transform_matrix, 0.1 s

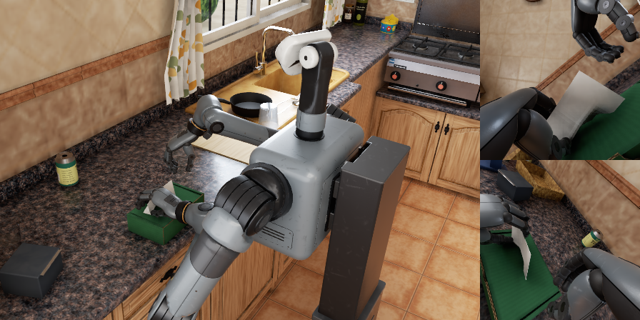R 532 -133 1044, -6 -4 -100, 83 55 -8, 26, tips 17 25 124, 25 68 125, 6 68 125, -14 68 121. L 518 30 987, 72 4 -70, -70 -5 -72, 23, tips 18 -31 122, 26 -70 124, 6 -70 124, -15 -70 121. Base. Camera -344 917 1866, 46 -73 -50, -84 -55 4
right matrix: -0.552 0.832 -0.065 0.532 0.834 0.550 -0.043 -0.133 0.000 -0.077 -0.997 1.044; gripper: 0.026; thumb: 0.017 0.025 0.124; index: 0.025 0.068 0.125; middle: 0.006 0.068 0.125; ring: -0.014 0.068 0.121
left matrix: 0.057 -0.695 0.717 0.518 -0.998 -0.045 0.036 0.030 0.007 -0.717 -0.697 0.987; gripper: 0.023; thumb: 0.018 -0.031 0.122; index: 0.026 -0.070 0.124; middle: 0.006 -0.070 0.124; ring: -0.015 -0.070 0.121
base: 0.000 0.000 0.000

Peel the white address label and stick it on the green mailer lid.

right matrix: -0.551 0.832 -0.066 0.533 0.834 0.549 -0.043 -0.134 0.000 -0.079 -0.997 1.043; thumb: 0.017 0.026 0.124; index: 0.026 0.068 0.125; middle: 0.006 0.069 0.125; ring: -0.015 0.068 0.121
left matrix: 0.058 -0.697 0.715 0.518 -0.998 -0.043 0.039 0.030 0.004 -0.716 -0.699 0.983; gripper: 0.040; thumb: 0.016 -0.013 0.125; index: 0.025 -0.070 0.124; middle: 0.006 -0.071 0.124; ring: -0.014 -0.070 0.121
